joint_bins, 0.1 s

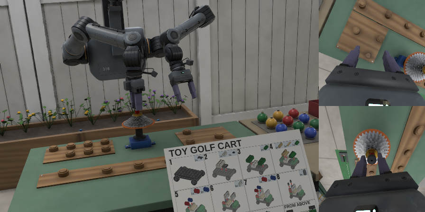R joints 120 -10 -132 59 -62 48 -124, 588 14 176, 0 0 -100, 97 26 0, 34. L joints 128 38 -126 113 -66 -6 -5, 557 246 182, 47 12 -88, 26 -97 0, 68. Torso joints 341. Base. Camera 1991 -170 581, -94 19 -28, 21 97 -6

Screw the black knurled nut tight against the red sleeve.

129 128 127 129 130 129 122 0 128 128 128 128 128 128 128 185 128 128 128 128
